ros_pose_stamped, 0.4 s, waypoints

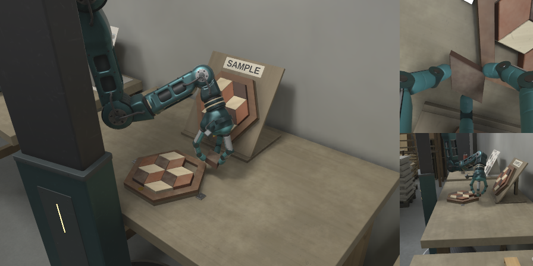R 199 -276 72, -7 7 -99, 37 93 4, 47, tips 0 -30 152, 29 17 152, -28 16 152. Base. Camera -704 -698 747, 76 40 -51, 44 -90 -4
pose: {position: {x: 0.1993, y: -0.2765, z: 0.0720}, orientation: {x: -0.189, y: -0.981, z: -0.027, w: 0.043}}
gripper: {position: 0.0469}
thumb: {thumb_x: 0.0000, thumb_y: -0.0304, thumb_z: 0.1518}
index: {index_x: 0.0286, index_y: 0.0165, index_z: 0.1519}
middle: {middle_x: -0.0276, middle_y: 0.0159, middle_z: 0.1518}
base: {forward: 0.0000, left: 0.0000, turn_left: 0.000}

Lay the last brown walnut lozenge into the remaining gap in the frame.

pose: {position: {x: 0.1823, y: -0.2108, z: 0.0671}, orientation: {x: -0.140, y: -0.988, z: -0.041, w: 0.057}}
gripper: {position: 0.0321}
thumb: {thumb_x: 0.0000, thumb_y: -0.0236, thumb_z: 0.1499}
index: {index_x: 0.0179, index_y: 0.0106, index_z: 0.1485}
middle: {middle_x: -0.0175, middle_y: 0.0112, middle_z: 0.1485}
